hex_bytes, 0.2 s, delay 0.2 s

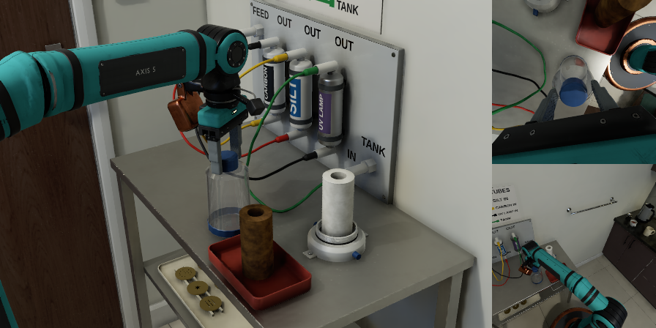R -62 564 1113, 0 100 0, -48 0 -88, 64. Camera 719, -2 46 89, 100 4 0

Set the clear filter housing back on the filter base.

7F78017F7800800800C89
